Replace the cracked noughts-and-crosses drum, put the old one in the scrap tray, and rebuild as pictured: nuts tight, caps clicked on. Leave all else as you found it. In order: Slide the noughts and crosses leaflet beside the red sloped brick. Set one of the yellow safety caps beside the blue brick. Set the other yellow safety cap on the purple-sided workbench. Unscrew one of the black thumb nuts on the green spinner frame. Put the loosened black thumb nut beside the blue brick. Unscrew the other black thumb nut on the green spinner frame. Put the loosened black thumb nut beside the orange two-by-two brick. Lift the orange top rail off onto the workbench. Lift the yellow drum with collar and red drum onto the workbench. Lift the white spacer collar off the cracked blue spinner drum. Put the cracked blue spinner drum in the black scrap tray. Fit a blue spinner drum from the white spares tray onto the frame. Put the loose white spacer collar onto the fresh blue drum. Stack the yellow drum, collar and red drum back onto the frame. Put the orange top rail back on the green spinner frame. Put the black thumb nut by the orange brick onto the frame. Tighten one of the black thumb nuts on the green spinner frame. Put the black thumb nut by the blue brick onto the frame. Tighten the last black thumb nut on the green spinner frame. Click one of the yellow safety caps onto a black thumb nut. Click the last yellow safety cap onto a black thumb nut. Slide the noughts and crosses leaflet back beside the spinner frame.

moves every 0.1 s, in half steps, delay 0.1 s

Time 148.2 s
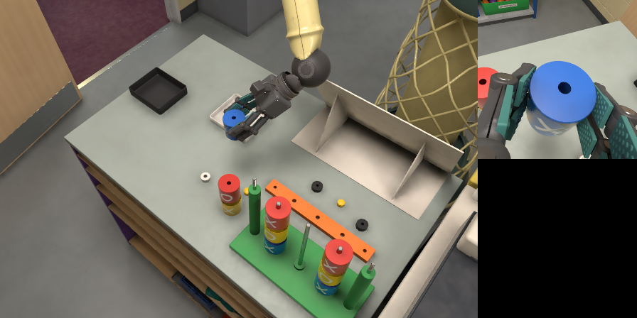C555 R488706424426566490487500599055e518582511

R422532591500530497500e473524548
R422532591500530497500e475528546
R423532592500530497500e477528543
R422532591501530498500e479528545
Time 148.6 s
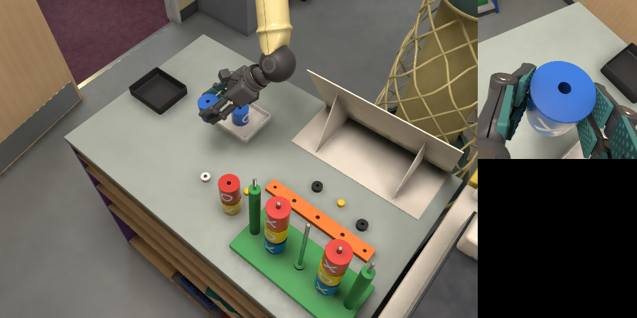C555 R471714444427568507509500600055e512587522

R422532591501530498500e479532545
R422532591500530497500
R422530591498530499500
R425530591498530499500
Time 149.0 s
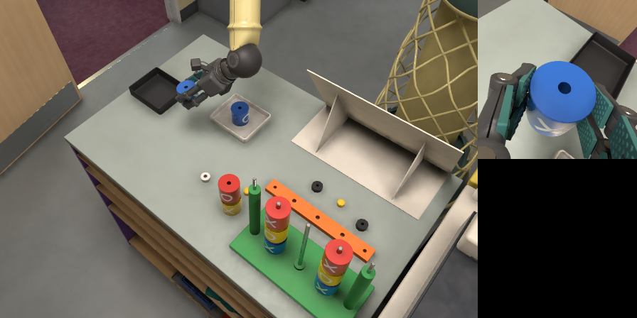C555 R454721464432570523532500595055e507594532

R426530589500528497500
R427532585500528497500
R428536583498528499500
R435540576500524500500e489546522
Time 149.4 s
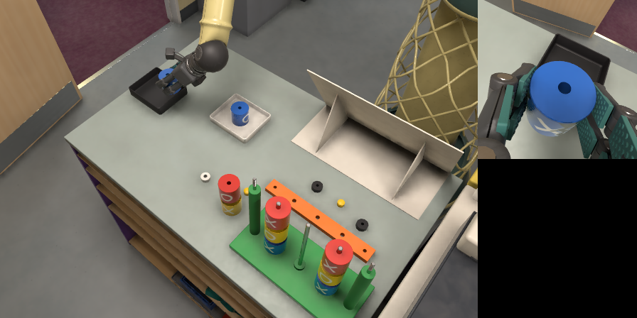C555 R437729484440571537552499586055e504601539

R444544568500520500500e490550515
R463548545499514502500e495542496
R482550524499508502500
R498552506500502500500
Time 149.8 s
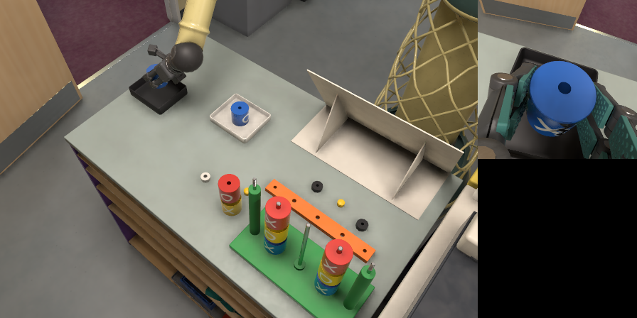C555 R425739499447572545565499576055e502611542

R504552498
R505540497
R504524498499500502513
hold
